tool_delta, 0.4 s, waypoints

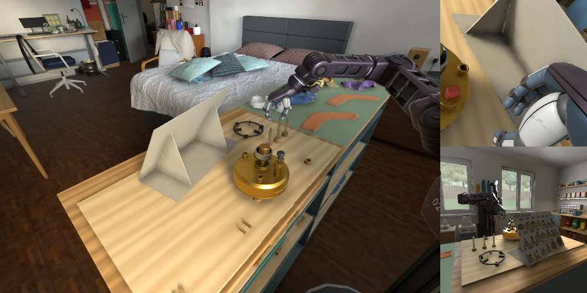R 191 353 678, 0 100 0, -99 0 13, 25, tips 13 20 104, 20 58 105, 5 58 105, -8 34 56, -18 33 50. Base. Camera 573, -1 58 82, 100 1 0

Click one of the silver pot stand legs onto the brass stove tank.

R500500500500500500499t500500500i500500500m500500500r500500500l501499499 B465403546
